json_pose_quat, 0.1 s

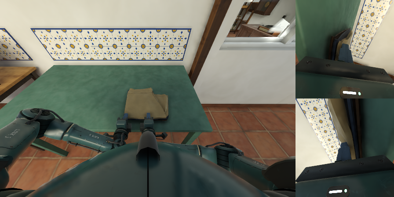R 446 -3 854, 97 1 -26, -26 1 -97, 0. L 442 134 854, 96 1 -27, 27 -1 96, 0. Base. Head 0 48. Camera 107 0 1382, 67 0 -74, 0 -100 0
{"right": {"position": [0.446, -0.003, 0.854], "rotation": [0.436, -0.558, 0.563, -0.426], "gripper": 0.000}, "left": {"position": [0.442, 0.134, 0.854], "rotation": [0.425, 0.563, 0.562, 0.432], "gripper": 0.000}, "base": [0.000, 0.000, 0.000], "head": [0.002, 0.838]}

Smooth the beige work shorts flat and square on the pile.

{"right": {"position": [0.446, -0.004, 0.850], "rotation": [0.432, -0.561, 0.565, -0.423]}, "left": {"position": [0.442, 0.134, 0.851], "rotation": [0.422, 0.566, 0.563, 0.430]}}
